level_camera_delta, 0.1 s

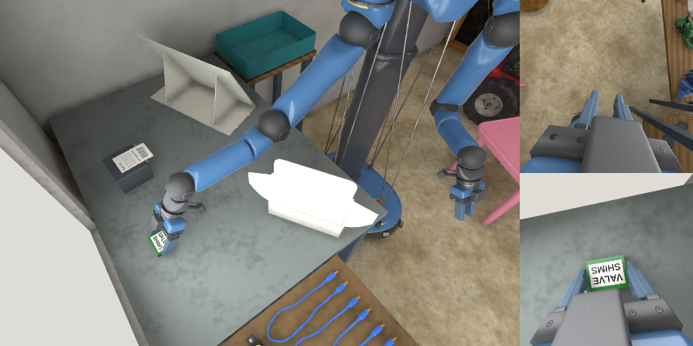R -297 851 366, -40 87 -30, -59 0 80, 69. L 710 946 503, 19 88 -44, -92 1 -39, 30. Base. Camera 1720, 0 81 59, 100 0 0

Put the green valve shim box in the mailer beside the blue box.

R500499500500500500494 L500500500 B500500500
